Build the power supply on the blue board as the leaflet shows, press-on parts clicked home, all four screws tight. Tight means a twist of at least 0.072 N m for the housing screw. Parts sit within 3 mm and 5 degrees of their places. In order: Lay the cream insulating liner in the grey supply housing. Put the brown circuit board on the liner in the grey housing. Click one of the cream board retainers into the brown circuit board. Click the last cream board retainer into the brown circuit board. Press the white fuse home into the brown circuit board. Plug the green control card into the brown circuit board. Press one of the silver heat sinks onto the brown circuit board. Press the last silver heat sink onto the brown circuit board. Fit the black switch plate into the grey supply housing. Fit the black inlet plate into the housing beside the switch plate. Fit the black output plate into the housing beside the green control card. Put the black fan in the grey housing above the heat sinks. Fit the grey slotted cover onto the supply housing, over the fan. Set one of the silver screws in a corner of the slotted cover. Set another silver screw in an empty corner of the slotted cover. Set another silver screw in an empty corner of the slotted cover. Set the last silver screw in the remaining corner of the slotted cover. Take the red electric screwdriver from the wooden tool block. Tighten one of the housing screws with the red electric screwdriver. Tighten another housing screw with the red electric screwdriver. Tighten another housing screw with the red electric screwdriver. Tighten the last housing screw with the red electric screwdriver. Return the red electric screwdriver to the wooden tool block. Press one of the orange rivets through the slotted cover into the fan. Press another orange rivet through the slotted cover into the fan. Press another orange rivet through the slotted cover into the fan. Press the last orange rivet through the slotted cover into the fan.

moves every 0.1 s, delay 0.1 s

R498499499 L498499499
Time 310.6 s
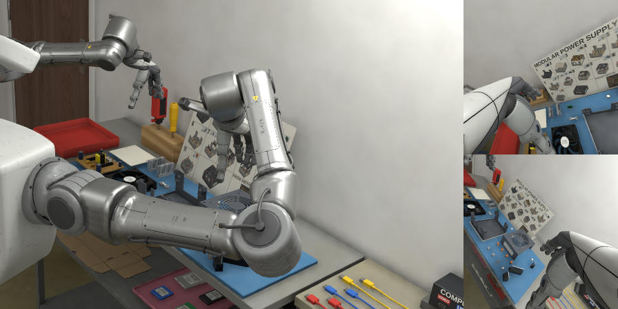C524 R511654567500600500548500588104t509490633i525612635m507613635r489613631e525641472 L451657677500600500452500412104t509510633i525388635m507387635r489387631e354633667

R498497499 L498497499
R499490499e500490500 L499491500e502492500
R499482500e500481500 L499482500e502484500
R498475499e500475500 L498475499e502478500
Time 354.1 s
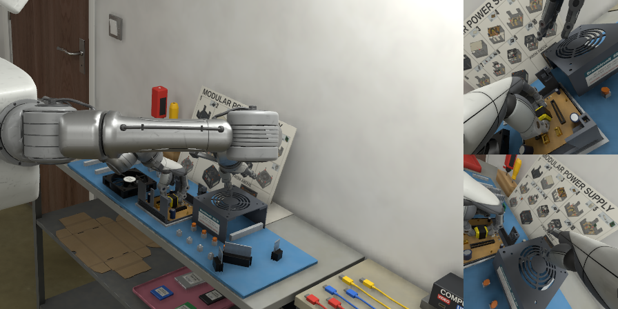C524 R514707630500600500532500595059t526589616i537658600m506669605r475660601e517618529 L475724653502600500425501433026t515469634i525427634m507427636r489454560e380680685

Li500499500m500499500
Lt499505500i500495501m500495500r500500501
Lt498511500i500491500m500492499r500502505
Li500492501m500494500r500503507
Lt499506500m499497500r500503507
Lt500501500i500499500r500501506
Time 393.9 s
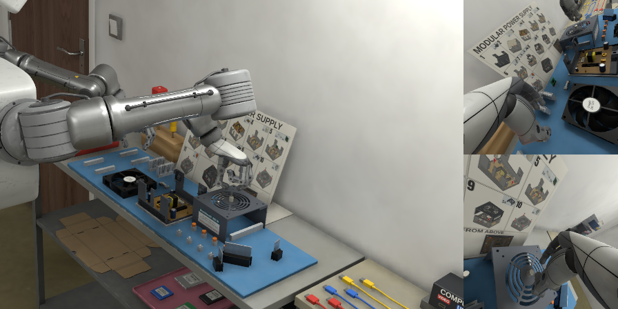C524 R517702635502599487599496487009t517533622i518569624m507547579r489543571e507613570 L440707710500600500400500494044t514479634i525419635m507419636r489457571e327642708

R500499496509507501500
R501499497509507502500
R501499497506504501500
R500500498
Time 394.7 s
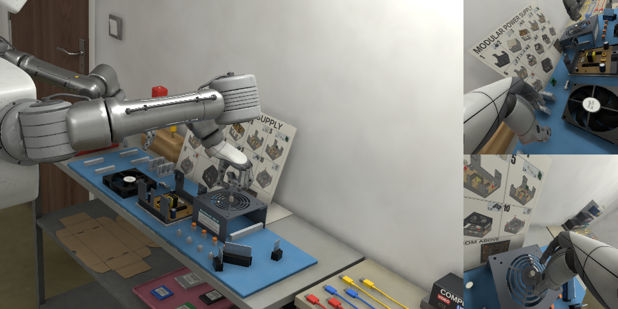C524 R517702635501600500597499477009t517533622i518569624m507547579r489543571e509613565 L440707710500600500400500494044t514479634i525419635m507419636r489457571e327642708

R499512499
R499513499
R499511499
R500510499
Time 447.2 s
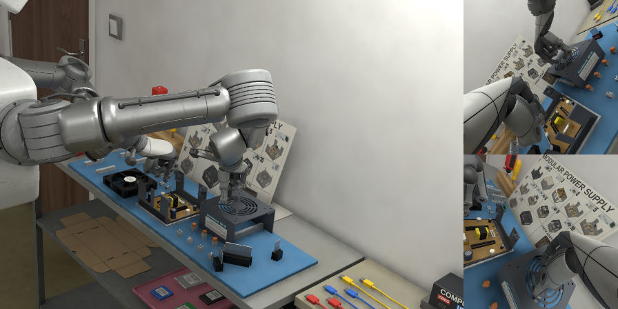C524 R514707631500600500532500595009t517533623i518569623m507547580r489543571e514603539 L469703646509595531409520464000t523452587i518448635m506453580r489456572e391650693

L497500502497512500500
L497500502498511500500
L498500501498511499500
L498500501497511499500
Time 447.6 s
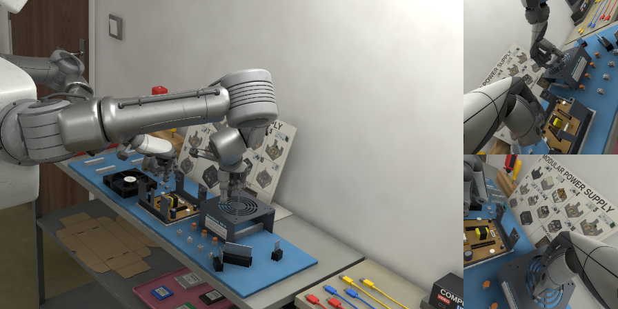C524 R514707631500600500532500595009t517533623i518569623m507547580r489543571e514603539 L469703646513596526404519479000t523452587i518448635m506453580r489456572e384648698

L498500501497511500500
L498500501497512500500e485489508
L498500501497512500500
L498500502497511500500
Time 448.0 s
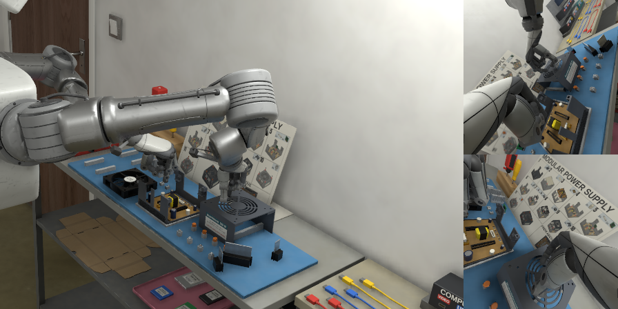C524 R514707631500600500532500595009t517533623i518569623m507547580r489543571e514603539 L469703646517596521402519495000t523452587i518448635m506453580r489456572e378645701

L498499501497511500500
L498499502498511499500
L499499501498512499500
L499500501497514500500
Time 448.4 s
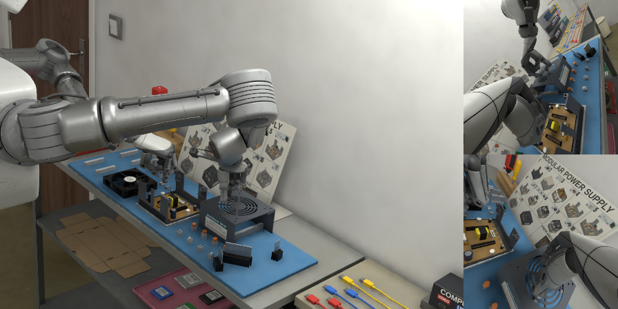C524 R514707631500600500532500595009t517533623i518569623m507547580r489543571e514603539 L469704647520597514402519510000t523452587i518448635m506453580r489456572e372642704

L498500501496516500500
L498501502496517500500
L498501503496518500500
L499501502496518500500
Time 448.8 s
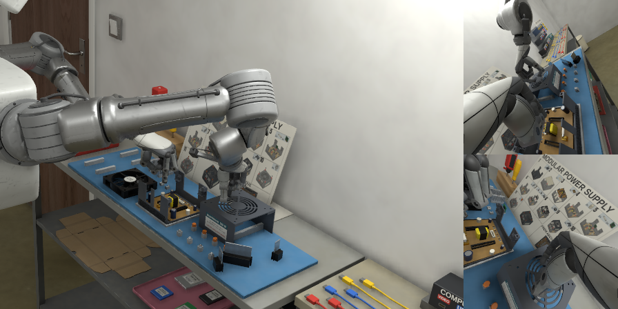C524 R514707631500600500532500595009t517533623i518569623m507547580r489543571e514603539 L469704647522597506407519531000t523452587i518448635m506453580r489456572e368637706

L499500502496516500500
L499499501498510500500
hold
hold
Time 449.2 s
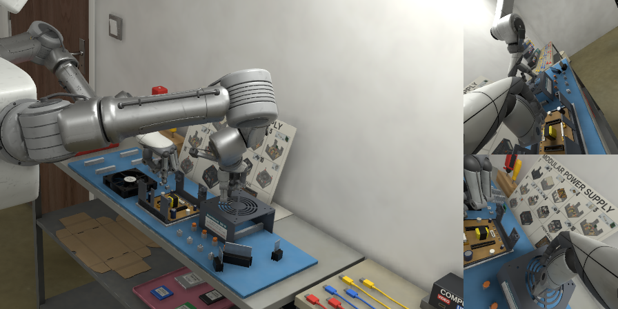C524 R514707631500600500532500595009t517533623i518569623m507547580r489543571e514603539 L469704647522597497416521549000t523452587i518448635m506453580r489456572e367630707

hold
L499501500498506500500
L499502501497512500500
L499501501497515500500
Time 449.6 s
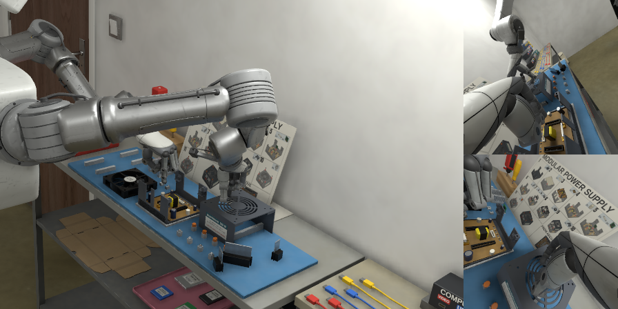C524 R514707631500600500532500595009t517533623i518569623m507547580r489543571e514603539 L469705647522597495417521552000t523452587i518448635m506453580r489456572e368628707

L499501501497514500500
L499501501498513500500
L499501501498512500500
L499501501498512500500
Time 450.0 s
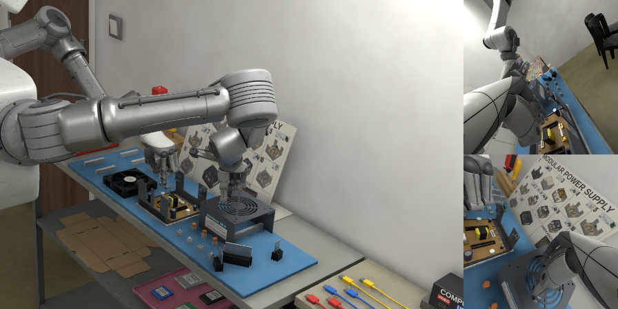C524 R514707631500600500532500595009t517533623i518569623m507547580r489543571e514603539 L469706648521597487429524567000t523452587i518448635m506453580r489456572e374617705

L499501501498511500500
L499502501498510501500
L499502501498509501500e518495492
L499502500498508500500
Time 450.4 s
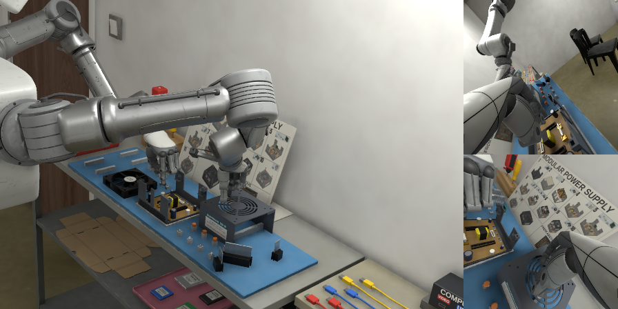C524 R514707631500600500532500595009t517533623i518569623m507547580r489543571e514603539 L469706648518596481441526576000t523452587i518448635m506453580r489456572e382610701

L498502500499508500500
L498502500499507500500
L499502500499506500500
L499503499499505500500
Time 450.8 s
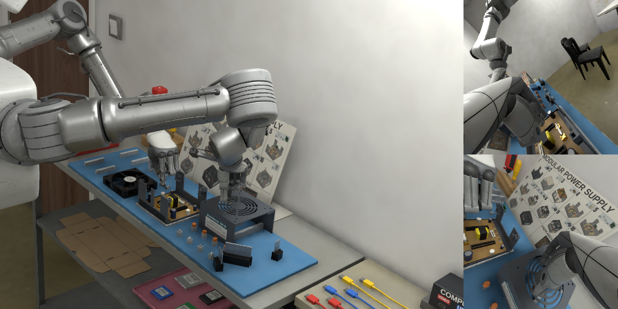C524 R514707631500600500532500595009t517533623i518569623m507547580r489543571e514603539 L468707648516596477450528582000t523452587i518448635m506453580r489456572e387609698

L499502500499505500500
L499503500499504500500
L499503500499503500500
L499503500
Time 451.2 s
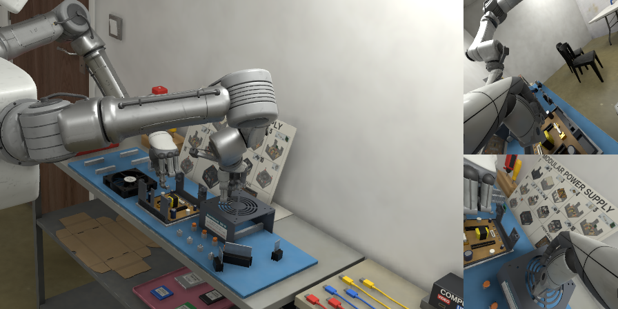C524 R514707631500600500532500595009t517533623i518569623m507547580r489543571e514603539 L468709648514596474456529585000t523452587i518448635m506453580r489456572e390610697

L499503500500501500500
L499507499
L499511499
L499514500
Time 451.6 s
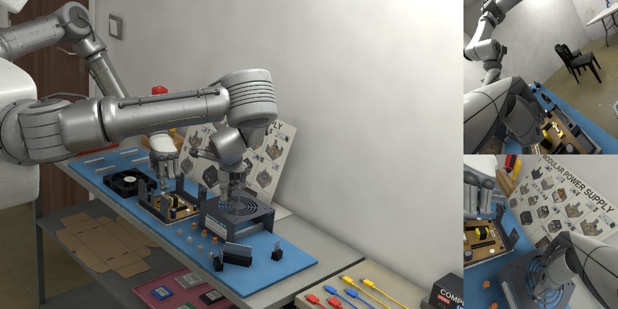C524 R514707631500600500532500595009t517533623i518569623m507547580r489543571e514603539 L468711648513596474458530586000t523452587i518448635m506453580r489456572e391612697

L499514500
L499509499
hold
hold
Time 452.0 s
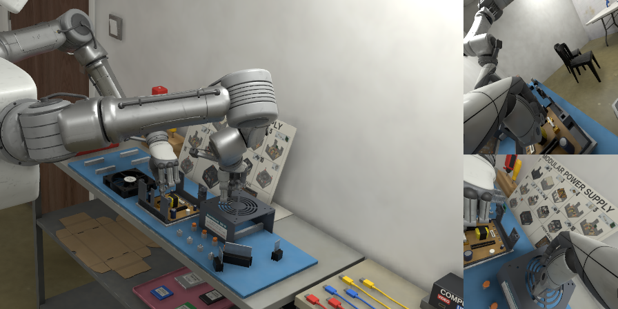C524 R514707631500600500532500595009t517533623i518569623m507547580r489543571e514603539 L468717648513596473458530586000t523452587i518448635m506453580r489456572e392617696

hold
L498504500
L498510501
L499512501
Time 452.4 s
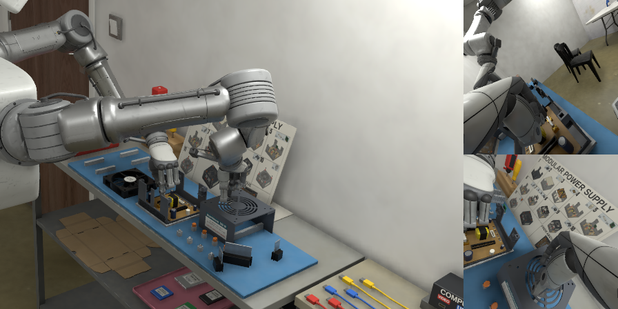C524 R514707631500600500532500595009t517533623i518569623m507547580r489543571e514603539 L468718648513596474458529586000t523452587i518448635m506453580r489456572e392617697

L499510501
L499508500
L499507499501500500500
L499506499e506504497
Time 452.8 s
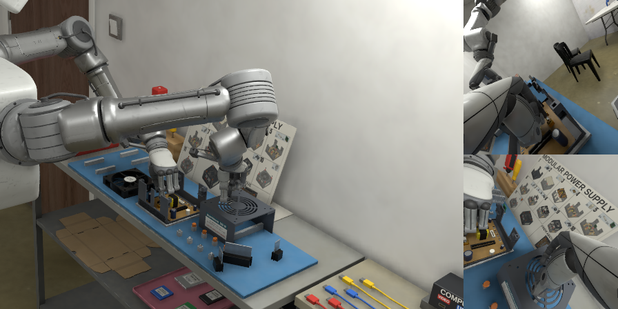C524 R514707631500600500532500595009t517533623i518569623m507547580r489543571e514603539 L468722649513596473458530586000t523452587i519448635m506453580r489456572e392621696

L498508499e507505496
L499510499e506508497
L498511500e503511499
L499505500e503505498
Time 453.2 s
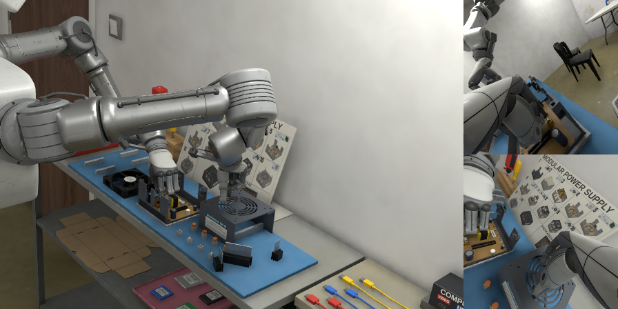C524 R513706631500600500532500595009t517533623i518569623m507547580r489543571e515603539 L469723649514596474458530586000t523452587i519449634m506453580r489456572e393621696

L500499498
L504496494
L507494490
L509494488
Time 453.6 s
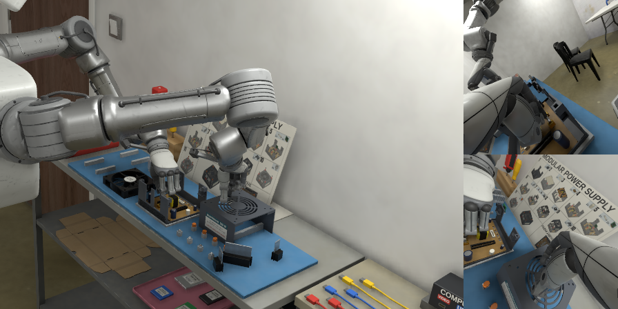C524 R514707631500600500532500595009t517533623i518569623m507547580r489543571e515603539 L470722648513596474458529586000t523452587i519449634m506453580r489456572e394621696

L508497488
L505502492
L501506498
L497504502
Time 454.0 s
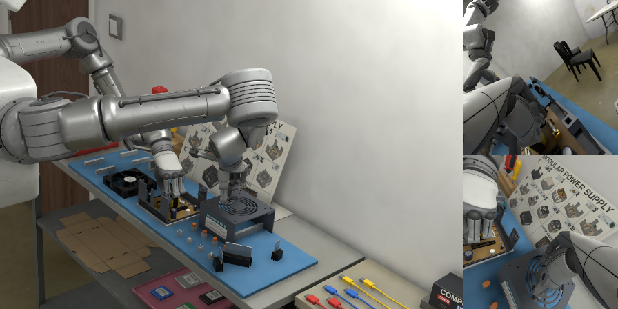C524 R514706631500600500532500595009t517533623i518569623m507547580r489543571e515603539 L473722644513596474458529586000t523452587i519448635m506453580r489456572e397621694

L495501503
L495499503
L496499503
L496499503i501503499
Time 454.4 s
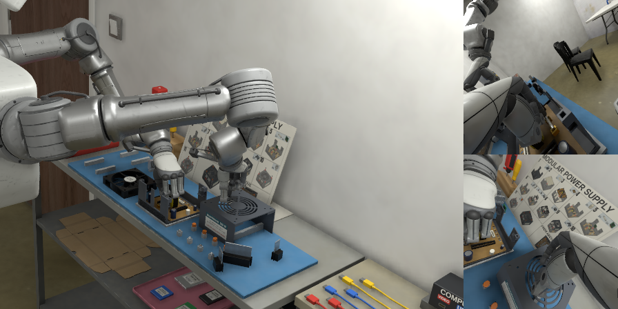C524 R514707631500600500532500595009t517533623i518569623m507547580r489543571e515603539 L472723645513596474458529586000t523452587i518445635m506453580r489456572e396622694

Li501505499
L498498500
L500497498
L499495500i501506498
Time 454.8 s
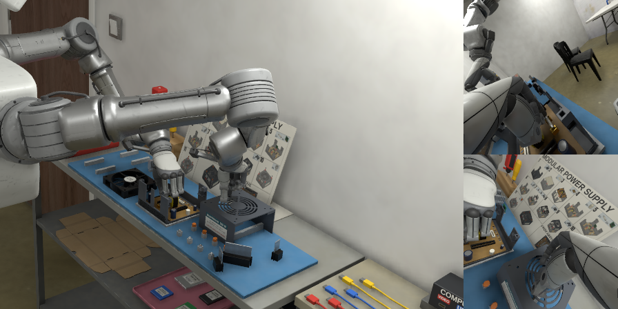C524 R514707631500600500532500595009t517533623i518569623m507547580r489543571e515603539 L472722645513596474458529586000t523452587i519448635m506453580r489456572e396622694

L496494503
L492495507i500499500
L490498508
L492500506
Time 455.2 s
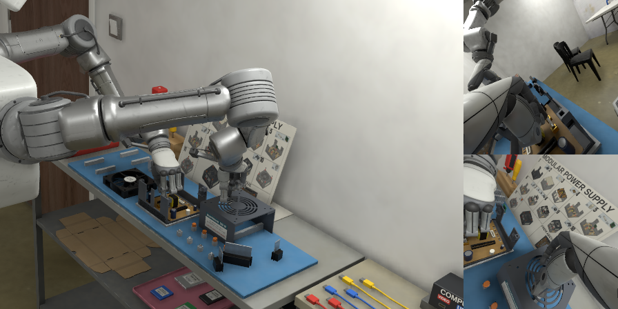C524 R514707631500600500532500595009t517533623i518569623m507547580r489543571e515603539 L470721647513596474458529586000t522453587i519451634m506453580r489456572e394620695

hold
hold
hold
hold
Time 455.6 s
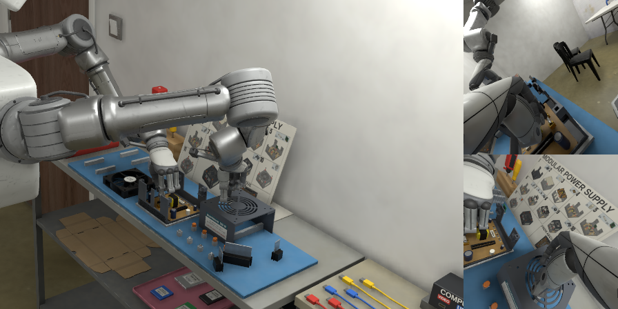C524 R514707631500600500532500595009t517533623i518569623m507547580r489543571e515603539 L469721648513596474458529586000t522453587i519451633m506453580r489456572e393620696

L499500499
L499502499
L499504499
L499504500
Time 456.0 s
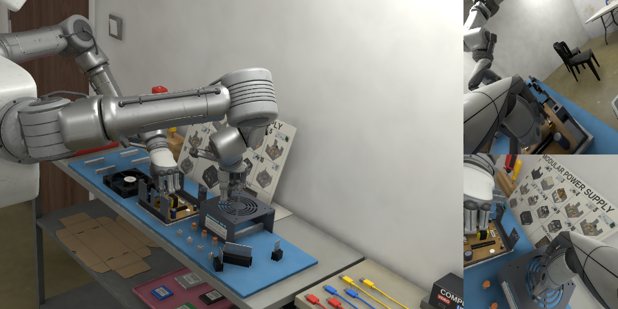C524 R514707631500600500532500595009t517533623i518569623m507547580r489543571e515603539 L469722648513596474458529586000t522453587i519451633m506453580r489456572e393620696

L499504500
L499505499
L498507499i499498501
L498509500i499496501
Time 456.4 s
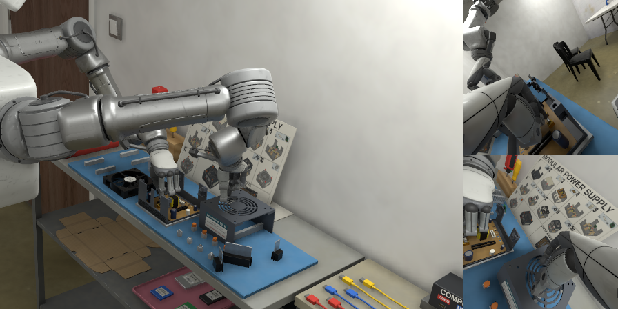C524 R514706631500600500532500595009t517533623i518569623m507547580r489543571e515603539 L469723648513596474458529586000t522453587i519452633m506453580r489456572e393622696

L498511500i499494502
L499513500i499497501
L499514499i499496501
L499514499500500501500
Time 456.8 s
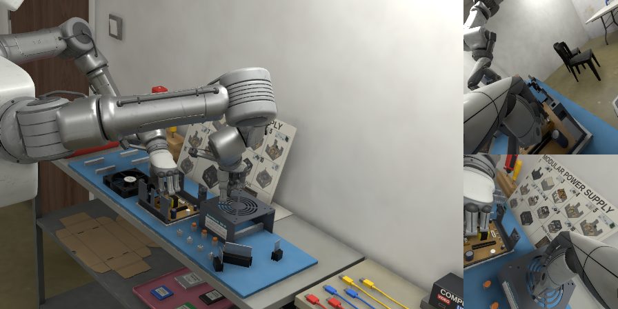C524 R513706631500600500532500595009t517533623i518569623m507547580r489543571e515603539 L469723648514595474458530586000t522453587i519451634m506453580r489456572e394622696

hold
Li499494502
hold
Li499493502
L499512499i499494502
L499506499
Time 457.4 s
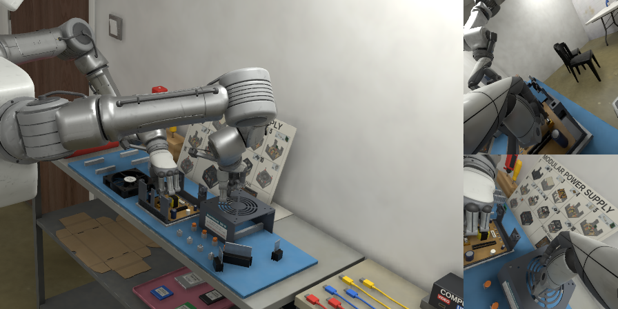C524 R513706631500600500532500595009t517533623i518569623m507547580r489543571e515603539 L469723648513595473458530586000t522453587i519451634m506453580r489456572e394623696

L499498499
L499487498i499493502
L499474498e499478499
L498465498i499500500e499472498
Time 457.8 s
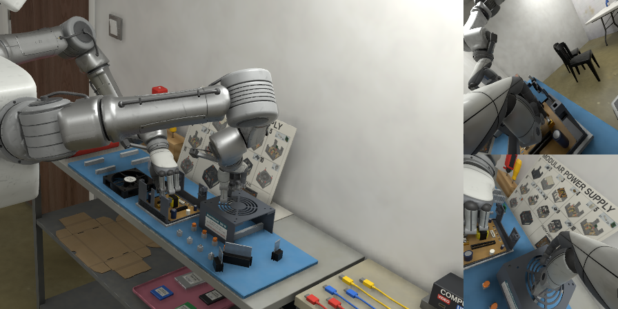C524 R514707631500600500532500595009t517533623i518569623m507547580r489543571e515603539 L469721648513596473458530586000t523452587i518447635m506453580r489456572e393621696

L497465498i500502500e499472497
L498476500e500483498
hold
hold
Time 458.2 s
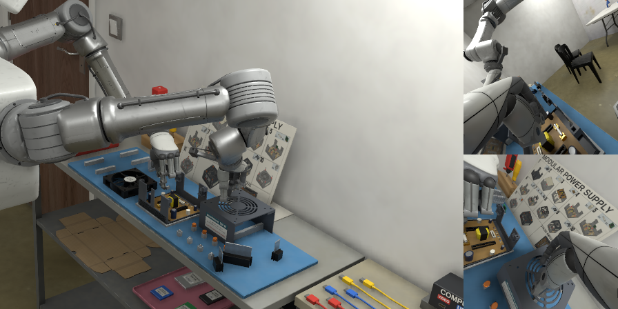C524 R514706631500600500532499595009t517533623i518569623m507547580r489543571e514603539 L469708648513596474458529586000t523452587i519448634m506453580r489456572e391609696

L500500500i500501500
L499499499
Li500501500
hold
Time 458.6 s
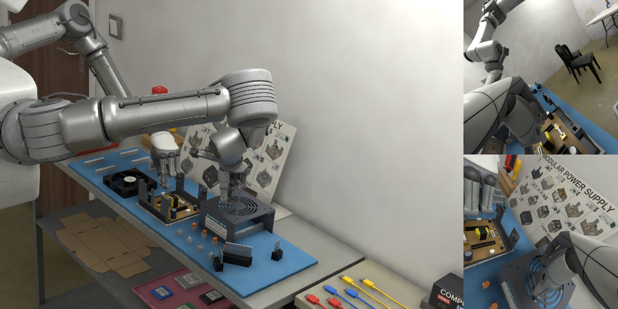C524 R514707631500600500532500595009t517533623i518569623m507547580r489543571e514603539 L469708648513596474458529586000t523452587i519448635m506453580r489456572e391609696

L498499499
hold
hold
hold
L500513499
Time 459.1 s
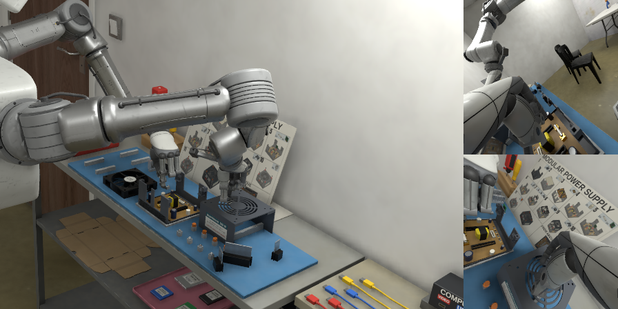C524 R514707631500600500532500595009t517533623i518569623m507547580r489543571e514603539 L469708648513596474458529586000t523452587i519449634m506453580r489456572e391609696

L501527498
L502530498
L502524498501500499500
L504515495
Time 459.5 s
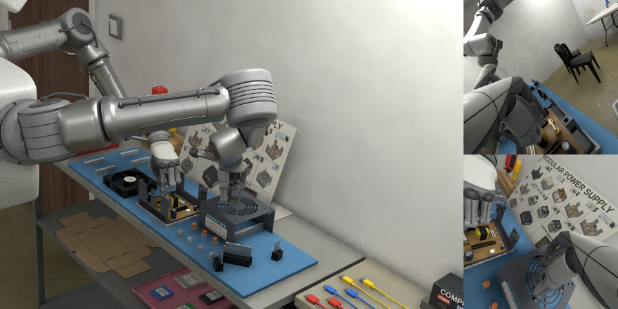C524 R514707631500600500532500595009t517533623i518569623m507547580r489543571e514603539 L469717647512596473458529586000t523452587i519449634m506453580r489456572e394617695

L506507492
L507502491
L506503491
L503504495
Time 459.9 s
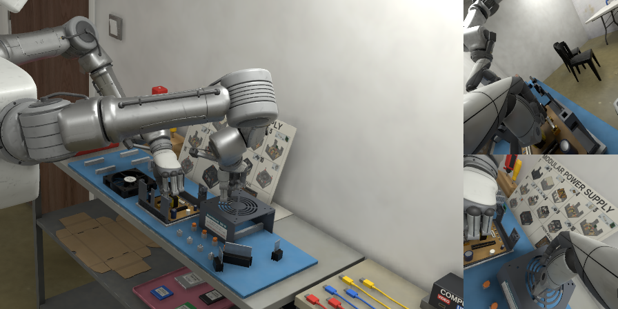C524 R514706631500600500532500595009t517533623i518569623m507547580r489543571e514603539 L472721645513596474458529586000t523452587i519449634m506453580r489456572e396621694

L500505499
L497503502
L495501503
L495499504
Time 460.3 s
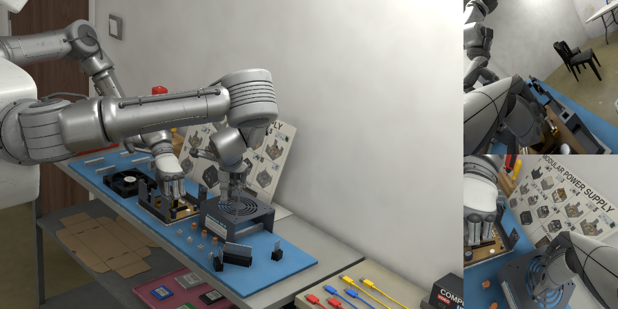C524 R514707631500600500532500595009t517533623i518569623m507547580r489543571e514603539 L473723644513596474458529586000t523452587i519448635m506453580r489456572e397623694

L495499504
L495499504
L495499504
L497499501i501506498
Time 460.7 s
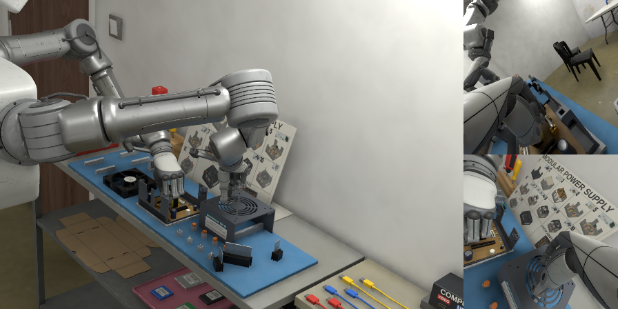C524 R514707631500600500532500595009t517533623i518569623m507547580r489543571e514603539 L472723645513596474458529586000t523452587i518444636m506453580r489456572e396623694

L500498499
L501496498i501507498
L500494499
L497494502i501506498
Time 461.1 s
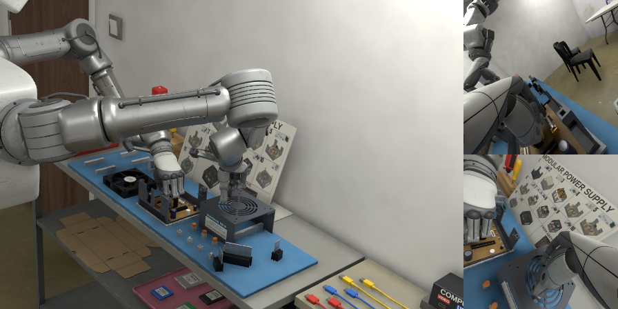C524 R514707631500600500532500595009t517533623i518569623m507547580r489543571e514603539 L472723645513596474458529586000t523452587i518446635m506453580r489456572e396622694

L494495504i501503499
L491497507i500499500
L490499508
L493500505i499497501
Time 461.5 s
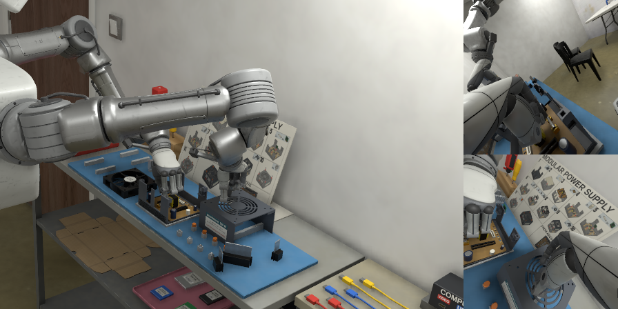C524 R514707631500600500532500595009t517533623i518569623m507547580r489543571e514603539 L471721647513596474458529586000t523452587i519451634m506453580r489456572e394620695

Li500500501
hold
Li500501500
L499499500i500499500
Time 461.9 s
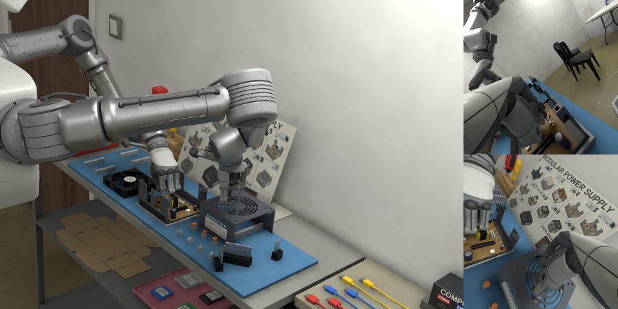C524 R514707631500600500532500595009t517533623i518569623m507547580r489543571e514603539 L469721648513596474458529586000t523452587i519449634m506453580r489456572e393620696

hold
L499499501
Li500501500
hold
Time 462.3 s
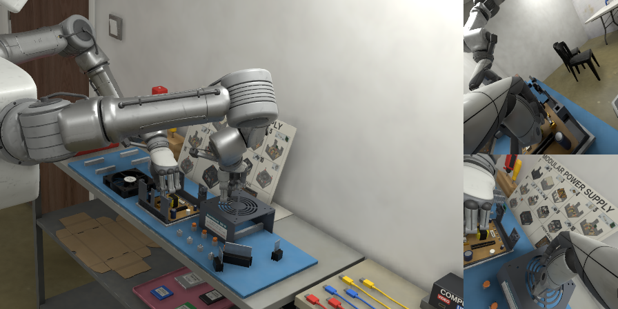C524 R514707631500600500532500595009t517533623i518569623m507547580r489543571e514603539 L469721648513596474458529586000t523452587i519449634m506453580r489456572e393620696

Li500501500
Li500499500
hold
L498500500
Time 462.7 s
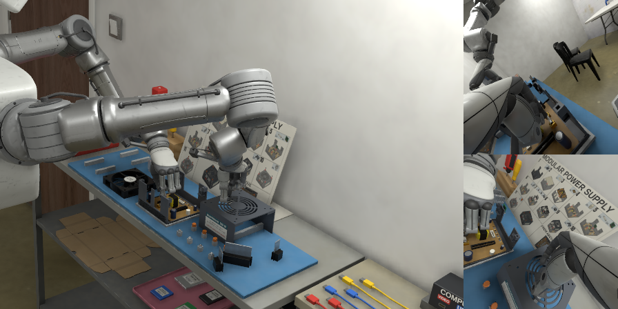C524 R514707631500600500532500595009t517533623i518569623m507547580r489543571e514603539 L469721648513596474458529586000t523452587i519449634m506453580r489456572e393620696

L498501499499500500500
L498503499i499498501
L498504499
L499505500
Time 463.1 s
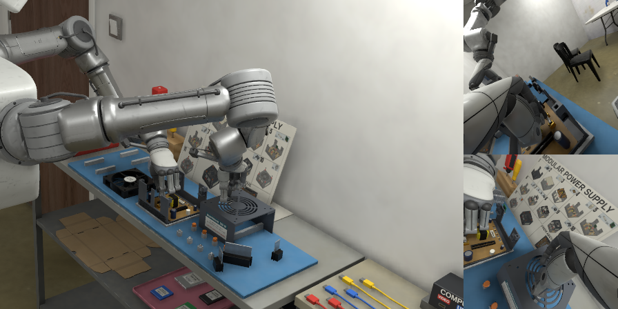C524 R514707631500600500532500595009t517533623i518569623m507547580r489543571e514603539 L469722648513595473458530586000t522452587i519450634m506453580r489456572e393621696

L499505500
L499507500
L499509500
L499512500e507507496
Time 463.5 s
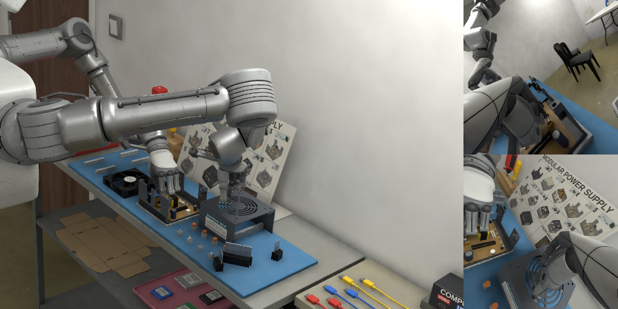C524 R513706631500600500532500595009t517533623i518569623m507547580r489543571e514603539 L469723648513595473458530586000t523452587i519449634m506453580r489456572e393622696

L498514500i500498501e507508497
L498515500e505511498
hold
Li499497501
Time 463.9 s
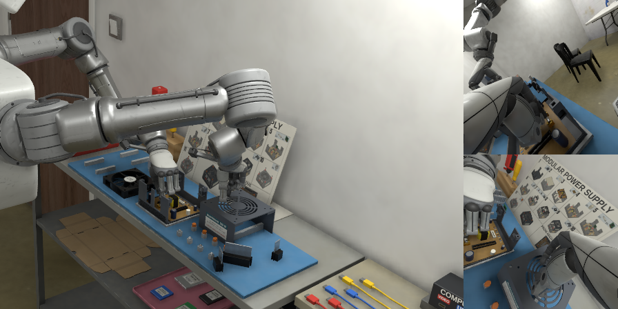C524 R513706631500600500532499595009t517533623i518569623m507547580r489543571e514603539 L469723648514595473458531585000t523452587i519449634m506453580r489456572e394622696

hold
hold
L499507499
L499499499
L500488498
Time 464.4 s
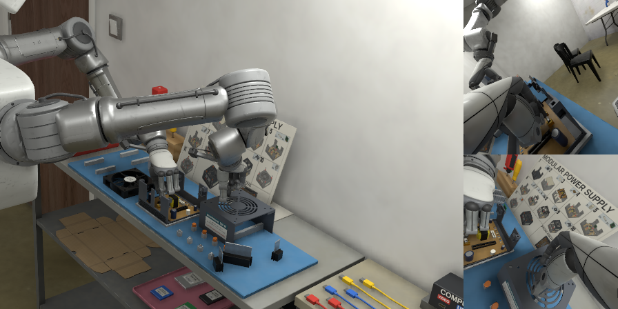C524 R513707631500600500532500595009t517533623i518569623m507547580r489543571e514603539 L469723649514595473458530586000t523452587i518448635m506453580r489456572e394622696

L499475498
L498465498i500501500
L498464499
L498476500i500502499
